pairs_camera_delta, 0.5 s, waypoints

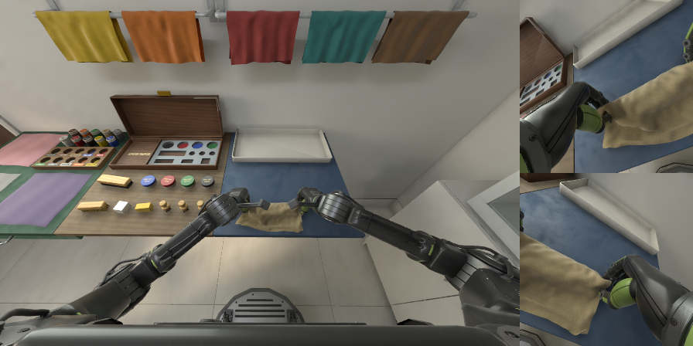R 152 132 654, -14 63 76, 1 -77 64, 12, tips 16 37 122, 21 64 124, 4 66 124, -13 65 122, -28 67 109. L -50 133 650, 15 63 76, 2 77 -64, 0, tips 16 -42 122, 21 -58 125, 4 -55 124, -13 -52 121, -27 -54 109. Base. Head 0 49. Camera 1404, 0 -66 -75

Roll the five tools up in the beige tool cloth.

R: position x=+0 y=-1 z=+0 grip=-12 thumb thumb_x=+0 thumb_y=+9 thumb_z=-3 index index_x=+0 index_y=-7 index_z=-1 middle middle_x=+0 middle_y=-5 middle_z=-1 ring ring_x=+0 ring_y=-5 ring_z=+0 little little_x=+0 little_y=-5 little_z=+0 | L: position x=+0 y=+0 z=+0 thumb thumb_x=+1 thumb_y=-8 thumb_z=-3 index index_x=+0 index_y=+7 index_z=-2 middle middle_x=+0 middle_y=+0 middle_z=-1 ring ring_x=+0 ring_y=+0 ring_z=+0 little little_x=+0 little_y=+0 little_z=+0 | base forward=+0 left=+0 turn_left=+0.0
